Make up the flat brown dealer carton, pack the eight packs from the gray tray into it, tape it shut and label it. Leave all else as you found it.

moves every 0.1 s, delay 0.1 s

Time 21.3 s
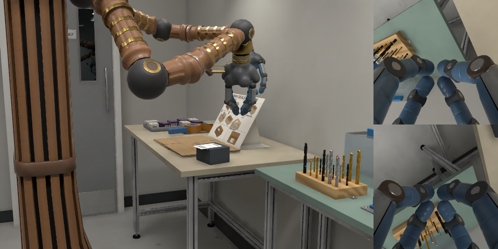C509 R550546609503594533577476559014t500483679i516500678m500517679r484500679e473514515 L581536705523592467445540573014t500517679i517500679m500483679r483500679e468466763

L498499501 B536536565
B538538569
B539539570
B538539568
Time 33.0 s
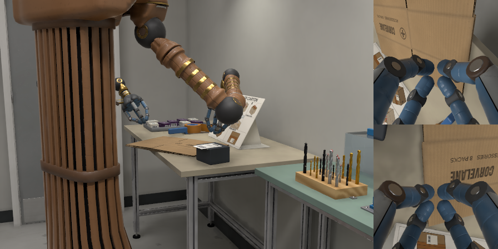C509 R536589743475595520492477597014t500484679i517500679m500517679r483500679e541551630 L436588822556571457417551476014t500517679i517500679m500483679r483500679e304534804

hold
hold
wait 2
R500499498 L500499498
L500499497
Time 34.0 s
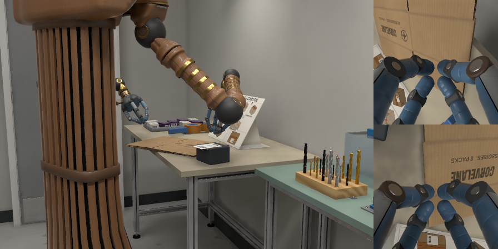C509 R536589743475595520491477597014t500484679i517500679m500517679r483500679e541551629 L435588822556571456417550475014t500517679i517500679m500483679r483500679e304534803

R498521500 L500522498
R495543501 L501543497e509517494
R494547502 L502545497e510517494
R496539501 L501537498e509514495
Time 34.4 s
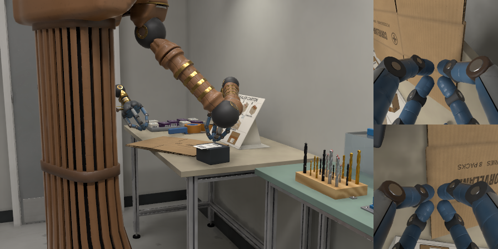C509 R535602744474595520491477597014t500484679i517500679m500517679r483500679e537554629 L436600821556570456417550475014t500517679i517500679m500483679r483500679e306538802

R497531500 L501528497
R498524500 L502520497
R498513500 L503511496500500500500
L503505496499500499500
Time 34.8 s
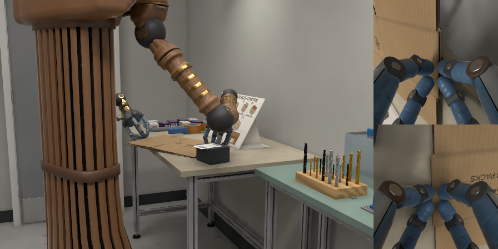C509 R533614745474594520491477597012t500484679i517500679m500516679r483500679e532559629 L437612820556570456417550475014t500517679i517500679m500483679r483500679e309543799

R500503498501500501500m500501500 L503499497498500498500
R501503498501500502500t500499500 L504493496497500496500
R501503498502500503500 L503487497495500493500
R501503498504500505500 L503482496494500491500
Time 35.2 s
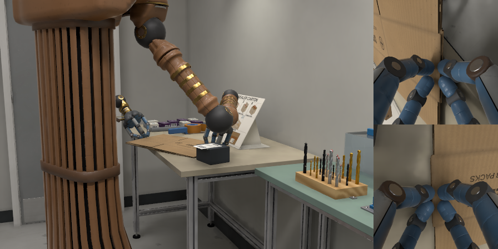C509 R534614744472594522492475597013t500484678i517500679m500516678r483500679e531559628 L438611819559566453420553473015t500517679i517500679m500483679r482501679e310546798

R502502498506500507500 L505477495493500491500t500499499r502498500
R502502497508500509500t500498501m500501501 L506471494493500492500r502497500e501504496
R501501498509500511500 L509467492494500492500e501501498
R500501498509500512500t500497502r500502501 L512463489495501493500
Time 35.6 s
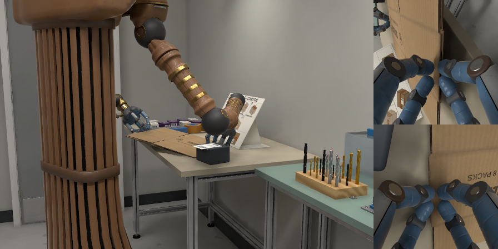C509 R535614744462587531496465594013t500484678i517500679m500517679r483498678e527561625 L439600819566554448427560467015t500517679i517500679m500483679r483502679e309548794

R499501499509500511500 L516459486496501495500r502496500
R497501500508500510500r500504501 L520456482497501497500
R496501501507499509500 L525456477r501495500e505496511
R496500502506499508500r500506500 L528456475e507494515
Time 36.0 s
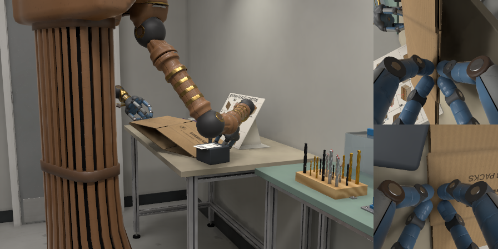C509 R536613743450577540502455589015t500483679i517500679m500517679r483497679e522563623 L445581814569548446429562465013t500516678i517500679m500483679r485501678e309546795

R497500501504500505500 L529457475500500499500t500501501e509492518
R498499500503500503500i500501500r501506499 L531460474501500500500e513490523
R499499499m501500500r501507499 L533464472502500502500m499501500r499497500e519487529
R500499499501500501500t500501499 L536467470503501503500e525484533
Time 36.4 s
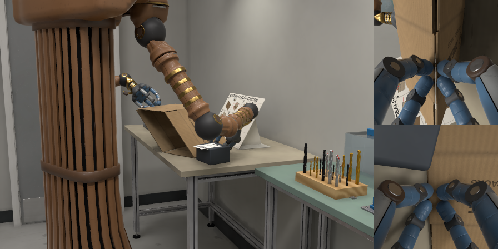C509 R536612743445571544504450587015t500481680i516499678m499516678r482500680e521565623 L458563804568550446429561466015t500516679i518499679m501482679r484500679e312541804

R502497498501500502500t500502499r501499500 L538471468504501505500m498502499e532481538
R503493496502500503500t500499499i505502501m502505501r498497500 L540475466505500506500i498503499e539478541
R505487494504500505500t500493500i512502502m502512502r492497500 L542479465505500506500m497503499e547476542
R507480493506500507500t500487500i520502501m502520501r487498500 L543483464506500507500m496503499
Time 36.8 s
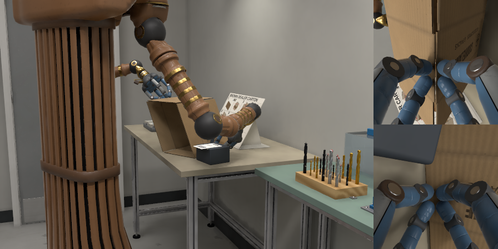C509 R537610741443568546506448585015t500482679i516499678m499516677r482501679e520564622 L474551792563559450423557470016t500517679i518498679m502481680r483500679e325532820

R509475492507500509500t500485500i525502501m502525501r484499500e504496498 L542488463507500508500i497504499m496504498r501496500
R511472490509499511500i521501500m501522500 L542493463506500507500i497505499m495504498
R515470487510499512500i510500500m500513500 L543499463506500507500i496505499m495505498
R519469485511500513500i498499500m499500500 L544505464506500507500i496506499m494506497r502496500e575483516
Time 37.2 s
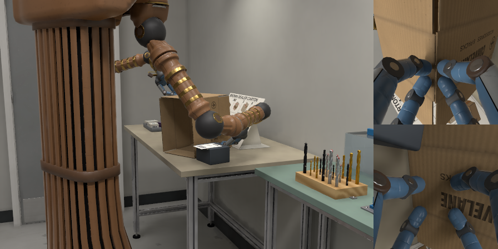C509 R542599738434554552514440579056t500466679i541501678m501541678r466500679e521563621 L492546777556570456417550475017t500517679i519497679m503480680r482500679e351520836

R524471481511500514500i493499501m499493501 L543512465i495507499m493507497e568492506
R528475477511500515500m499492501 L541519466i494508498m492508497e557505497
R532479474511500514500 L538527469499500499500i493509497m491509496e545519489
R535483473511500513500 L534533472498500496500t500502500i493510496m490508496r498498500e532528483
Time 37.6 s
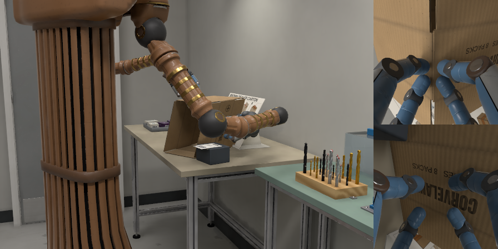C509 R553587729425530560528433569052t500465679i536500679m500536679r465500679e524562621 L511550762553574457415548477018t500517679i521496681m504480681r484498679e380516840

R530488476510500512500 L524531479496499493500t500507500i502506497m493499497r491501500e511534482
R522491481509499511500 L512526487494499491500t500513500i512501498m501486500r486502499
R509494490507499509500 L498523498492500490500t500518500i519498501m504480502r484502500
R496496500505500507500 L487520508492500489500t500515500i516496501m505484502e458530485
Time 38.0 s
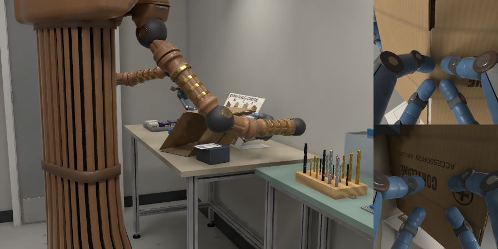C509 R565582720422508562539429559050t500465679i535500679m500535679r465500679e530558624 L520563754559565452420553473029t500526679i523505677m496478677r474498678e386530833

R483498511503500504500 L476515518492499488500t500511500i509496502e446518490
R474498519502500502500 L468512523491500487500t500504500r498501500e439515488
R471499522 L465513526490500487500t500499500
R471501522501500501500e486512505 L467516525489500487500t500497501
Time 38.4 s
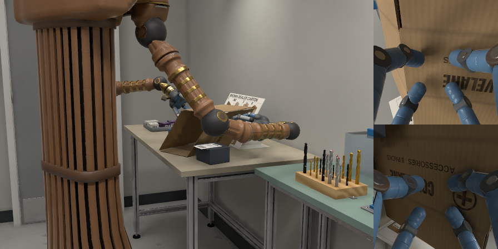C509 R558581725422501562543429556049t500465679i535500679m500534679r465500679e526562627 L510569762570546445431563465052t500538678i535501679m500466679r466500679e363540827

R472502520 L470517523489500487500
R473502519 L472519521489501487500
R475502519 L475519518489501487500
R477503518m501503501 L479520514490501487500t500503502
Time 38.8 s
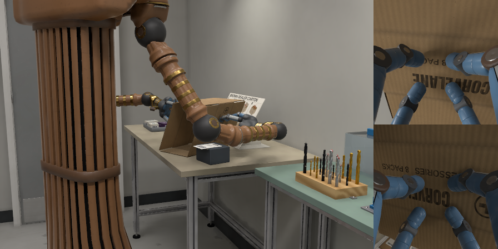C509 R546582734422500563544429555048t500465679i535500679m500533678r465500679e519568629 L497576773577522440444569454047t500532677i535500679m500466679r466500679e340555807

R479503515e492506505 L484518511492501489500t500505502
R483503512 L489514506493501492500t500507503
R487502509m499504502 L495510502495501494500t500509504
R489502507 L499507499497501496500t500511505
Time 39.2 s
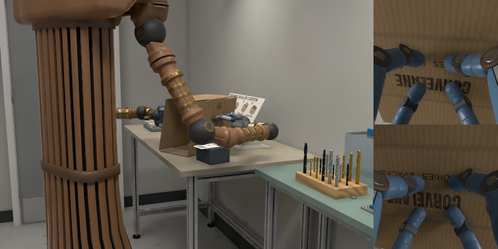C509 R539583740422499563544429555049t500465679i535500679m502534678r465500679e514571631 L490582779579503438454570446043t500528676i535500679m500466679r466500678e337568788

R491501505 L501505496t500512505r498501501
R493501504m497503503 L504504494500500499500t500514506
Lt500515506
Ri500499500m498501501 L503500495
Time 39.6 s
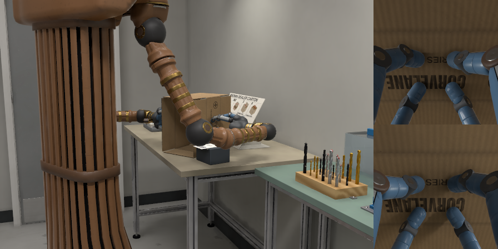C509 R538583741422499563545429555050t500466678i535501679m501536679r465500679e512572632 L490583779578500438456571445049t500535679i535500679m500466679r465500679e338570785

Li500499500
hold
Rt500498501m498500500
R493492505496499503500 L500493497496500502500t500507502m500499501r500499500
R489479509490499507500 L497479502491500507500
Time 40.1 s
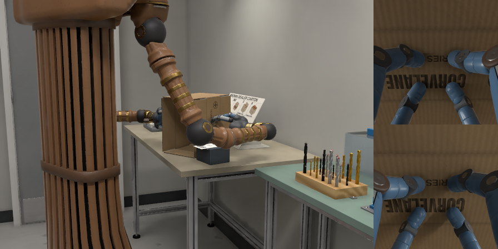C509 R538583742422500563544430555050t500466678i535500679m500536680r465500679e512572632 L490583779578500438456570444051t500537680i534500679m500466678r465501679e338570785

R486471514487500510500m500499499e504497497 L493470507487500510500m500498501e490484520
R484471517486500512500t500497502m500499500e505496498 L491471510485500511500t500503501i501499501m500496501e489482521
R482475519485500513500m501499500e505497501 L489475511484500511500m500496502e489484519
R482479520485500513500e504499502 L489479513484500511500t500502501m500495502
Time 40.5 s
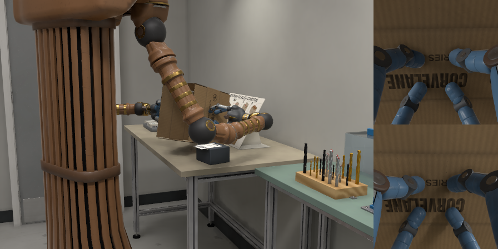C509 R533572747421501562553450568050t500466678i534500679m499535679r465500679e515570630 L486572785578501438446550432052t500538680i534500678m500467678r465500679e333564792

R482482521486501513500i501500500e504499503 L489482514485500511500t500501501i502499501
R481485521486501512500m501500500 L489484514485500511500m501496502
R481488521486500512500m501500500 L488487513484499512500t500501501m501496502
R481490521485501512500 L488490514484499512500
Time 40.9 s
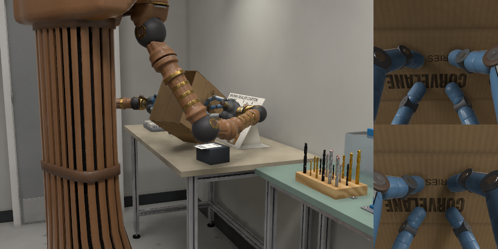C509 R527565755421501561559477577050t500465679i535500679m499535679r465500679e518569630 L480565793579500438440523424052t500537680i534499679m500466679r465500679e327556800

R481493521485501512500t500497501m502500500 L489493514485500511500t500501500i502501501
R481496520485501513500 L489495513485500511500m500497501e495485513
R482499520485501513500 L490498513484500512500t500501500e495485513
R483501519485500512500i500501501 L490500512484500512500i502502501e497489510
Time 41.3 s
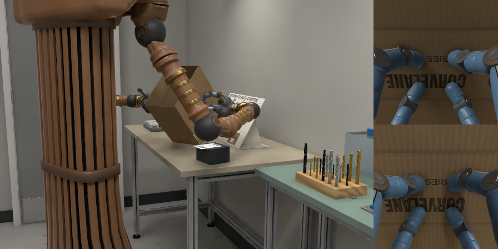C509 R521563764421500561561506579050t500465679i535499678m500534678r465500679e520568633 L473563801579500439439494421052t500536679i534498679m500465679r465500679e322549804

R484503518485500512500 L491503511485500511500e500499501
R484506518485501512500m501501501 L491505511485501512500t500500501m499497501e502503498
R484509517485501512500 L492508510485501512500i502503501e505507496
R485511516485500512500 L493510509485500512500e504504499
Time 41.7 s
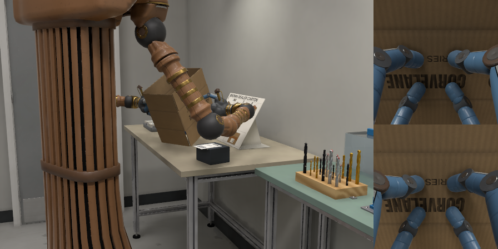C509 R516565771421500561558535574050t500465679i535500679m500534679r465500679e523567635 L468565808579500439443465426052t500535679i534499679m500464679r465500679e320547805

R486514514485500511500r500501501 L494513508485500512500e504502501
R487517513486501511500 L495516506486501512500m500498501e507505499
R489518511487501510500 L497517504487501510500m499499500e508506499
R490517508489500509500 L498517501489501509500t500501500e507503502
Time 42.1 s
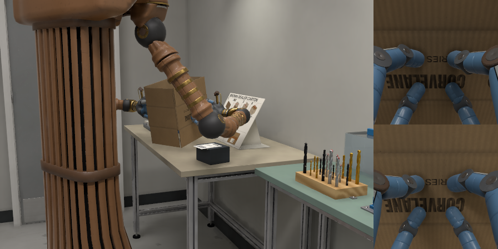C509 R512572777421500561549559563050t500465679i535500679m501534679r465500679e525567638 L464572814579499439451440437051t500535679i535500679m500464679r465500679e321549803

R492516506492500507500 L500515499492501507500e507503503
R494513504495500504500t500498501 L502513497495501505500e508505500
R495508502497500502500m500501501 L503508495m499500501e507506498
Rt500499501 L503503495499501502500r500501500
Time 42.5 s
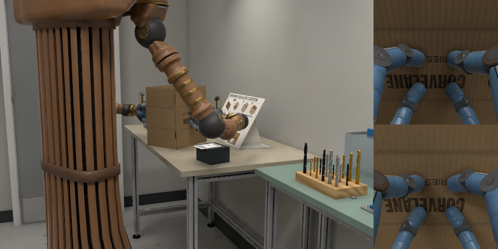C509 R511578779421500561544570556051t500464679i534500679m500535679r465500679e525567640 L462578816579499439456430444052t500535679i535501679m500464679r465500679e323551803

R496500501
L504498494t500499500i502500500
hold
R499495495499500498500t500494500i506500499m500506500r495500500 L502493500502502501500t500494500i494499500m500506500r505499500
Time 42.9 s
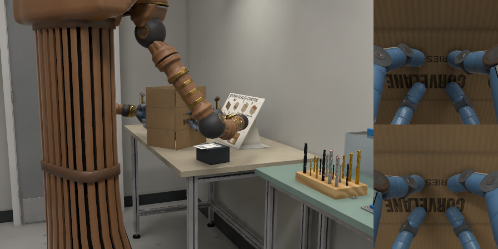C509 R511579779421500561544571556050t500465679i535500679m500535679r465500679e525567640 L462579816579500439457429444052t500535679i535501679m500464679r465501679e323551802

R504487485496500495500t500486500i513500499m500513500r488500500e514487483 L497484509505504502500t500489500i488499500m500512500r511499500
R509477476492501490500t500480500i517500500m500517500r484499500e524475472 L496473519510506503500t500488500i488499500m500514499r512500500
R508469472489500486500t500484500i517500501m500517500r483499500e531466468 L498465524514509504500t500488500i487500500m500514499r513500500
R504463474488499484500t500487500i516500501m500516500r483500500e535459472 L503459525516511505500t500495497i491500496m500509496r508500496
